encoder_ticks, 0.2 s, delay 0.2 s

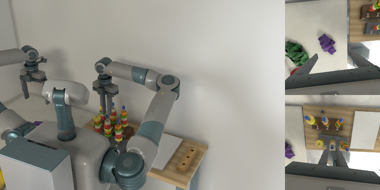R joints 107 3 -87 91 -73 93 -81, 519 112 205, 1 0 -100, -17 -99 0, 26. L joints -8 117 16 112 117 -86 27, 447 495 229, 0 0 -100, 0 -100 0, 128. Torso joints 610. Base. Camera -693 -616 1090, 80 35 -49, 40 -91 1
3271,2078,1060,3086,1217,3109,1128,26,1958,3375,2226,3325,3377,1070,2354,128,610,0,0,2048

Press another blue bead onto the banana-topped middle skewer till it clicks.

3269,2077,1060,3081,1219,3111,1125,0,1958,3375,2226,3325,3377,1070,2354,128,610,0,0,2048
